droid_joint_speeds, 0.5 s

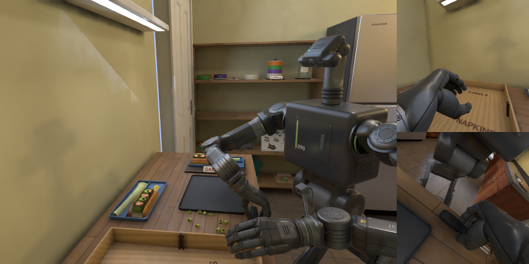R joints 63 21 -74 101 101 -93 -76, 294 -10 890, 0 -1 -100, -91 42 0, 19, tips 16 29 124, 21 65 125, 5 63 125, -13 60 121, -28 61 109. L joints 42 69 -64 127 -25 -37 129, 488 183 1003, 58 -58 -57, -79 -22 -58, 29, tips 15 -25 125, 21 -69 126, 4 -69 125, -12 -70 121, -27 -72 109. Torso joints 308. Base. Camera 761 615 1404, -37 -89 -26, -92 39 -2

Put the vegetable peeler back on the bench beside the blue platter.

[0.03, 0.52, 0.29, 0.13, 0.20, -0.03, 0.14, 0.95, 0.000, 0.000, 0.000, 0.000, 0.000, 0.000, 0.000, 0.000, 0.000, 0.000, 0.000, 0.000, 0.000, 0.000, 0.000, 0.00, 0.00, 0.00, 0.00, 0.00, 0.00, 0.00, 0.69, 0.000, 0.000, 0.000, 0.000, 0.000, 0.000, 0.000, 0.000, 0.000, 0.000, 0.000, 0.000, 0.000, 0.000, 0.000, 0.000, 0.000, 0.000, 0.000]
